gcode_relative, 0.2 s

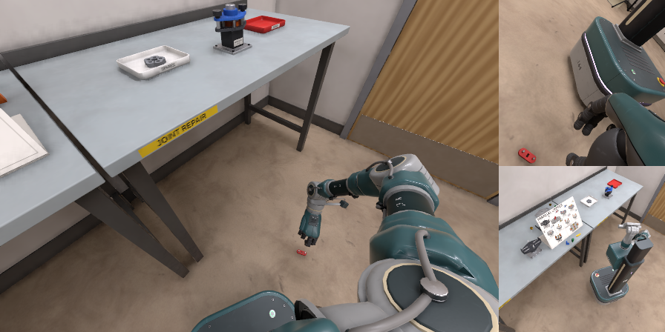R 306 -373 230, 1 1 -100, -81 58 0, 32, tips 15 23 124, 24 70 126, 6 70 125, -10 40 66, -22 40 59. Base. Camera 124 -32 1039, 61 -23 -76, -36 -93 0

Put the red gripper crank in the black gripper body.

G91 G1 X-0.2 Y0.0 Z-20.9 A0.0 B0.0 C0.0 S32.0
